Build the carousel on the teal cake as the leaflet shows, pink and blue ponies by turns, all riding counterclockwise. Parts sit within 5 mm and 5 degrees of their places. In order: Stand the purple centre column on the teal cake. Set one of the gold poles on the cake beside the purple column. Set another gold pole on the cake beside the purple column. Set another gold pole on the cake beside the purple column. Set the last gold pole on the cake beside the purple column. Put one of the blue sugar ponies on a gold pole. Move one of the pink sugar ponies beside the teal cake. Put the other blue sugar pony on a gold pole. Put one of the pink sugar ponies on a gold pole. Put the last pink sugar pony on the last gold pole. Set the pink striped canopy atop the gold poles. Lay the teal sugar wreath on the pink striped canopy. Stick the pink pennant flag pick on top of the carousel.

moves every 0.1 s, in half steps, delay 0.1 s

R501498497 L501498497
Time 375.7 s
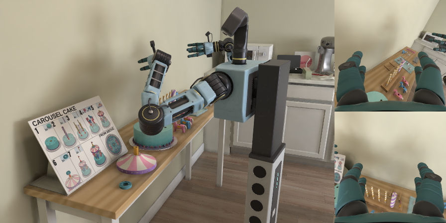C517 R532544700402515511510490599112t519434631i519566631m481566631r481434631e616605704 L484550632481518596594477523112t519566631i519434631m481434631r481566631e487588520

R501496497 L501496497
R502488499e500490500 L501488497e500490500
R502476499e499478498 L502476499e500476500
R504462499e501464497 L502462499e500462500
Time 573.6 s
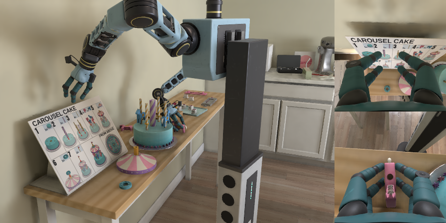C517 R518645659555582481468500405019t519482631i519516631m481516630r481485630e548553675 L412569539454587520539499592034t519525631i519475631m481475631r481525631e484491475

R502496499
R502494499
R503490501
R503486501
R503482501i500499500
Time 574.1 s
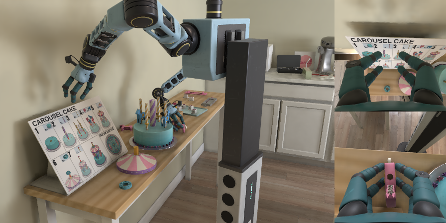C517 R518644659555582481468500405018t519482631i519516631m481516630r481485630e549553676 L412569539454587520539499592034t519525631i519475631m481475631r481525631e484491475

R504482499
R504486499
hold
hold
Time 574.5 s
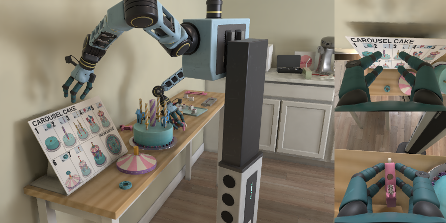C517 R518641659555582481468500405019t519482631i519517631m481516630r481485630e549551677 L412569539454587520539499592034t519525631i519475631m481475631r481525631e484491475

Ri500498499
hold
R503498501
R503488501r500501500
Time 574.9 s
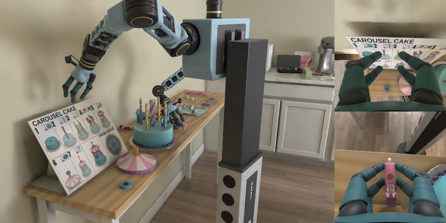C517 R518641659555582481468500405018t519482631i519517631m481516630r481485630e549551677 L412569539454587520539499592034t519525631i519475631m481475631r481525631e484491475

R503476501t500502499i500498500
R502460499
R499448498500502500500
R495434498t500501500
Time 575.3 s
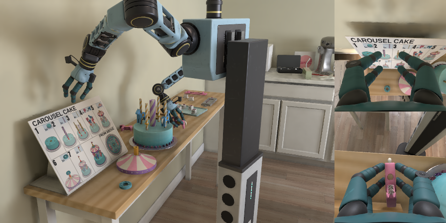C517 R517637659555582481468500405018t519483630i519517631m481516630r481485630e551548680 L412569539454587520539499592034t519525631i519475631m481475631r481525631e484491475

R488420496500504500500
R482410491500504500500
R477402489500504500500
R475398488499504498500
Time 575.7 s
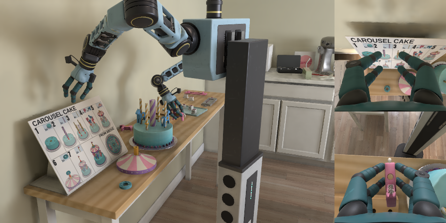C517 R515623658554582481466500406018t519482631i519517631m481516630r481485630e552542684 L412569539454587520539499592034t519525631i519475631m481475631r481525631e484491475

R472398486499504498500
R469400483499504498500e480456505
R466402480
R462404475499504498500
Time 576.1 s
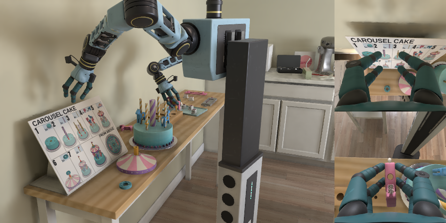C517 R509605655553582480464500407018t519482631i519517631m481516630r481485630e550534685 L412569539454587520539500592034t519525631i519475631m481475631r481525631e484491475

R458408470
R454416463499504498500e454458482
R450428458e449456475
R448448454500504500500
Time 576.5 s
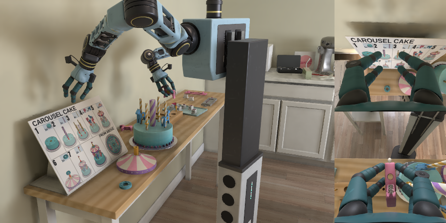C517 R500588648553582479462501407018t519482631i519517631m481516630r481486630e543527683 L412569539454587520539500592034t519525631i519475631m481475631r481525631e484491475

R452468451e450476464
R458490451e451480462
R466504457498502501500
R476510466
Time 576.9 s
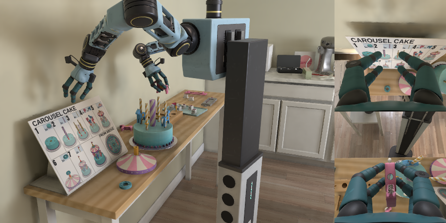C517 R493585641554582478461501408018t519482631i519517631m481516630r481486630e534524676 L412569539454587520539500592034t519525631i519475631m481475631r481525631e484491475

R486510477
R495506487501502502500
hold
hold
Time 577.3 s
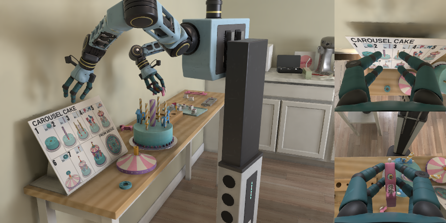C517 R490587637553582477460500408018t519482631i519517631m481516630r481486630e532525674 L412569539454587520539500592034t519525631i519475631m481475631r481525631e484491475

hold
R501512502500502500500
R499524504499506498500
R501532504
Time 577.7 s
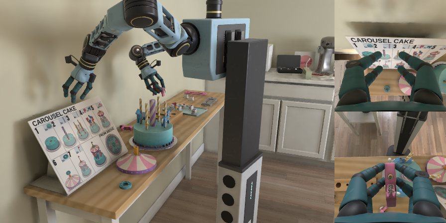C517 R490588637553582477459500409018t519482631i519517631m481516630r481486630e532526673 L412569539454587520539499592034t519525631i519475631m481475631r481525631e484491475

R503532501
R504526501
R504520499
R503514501
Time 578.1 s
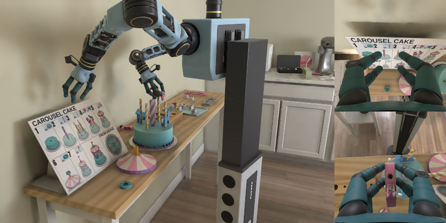C517 R490593637553581476458501409018t519482631i519517631m481516630r481486630e531528672 L412569539454587520539499592034t519525631i519475631m481475631r481525631e484491475

R503512501
R503508501
hold
hold
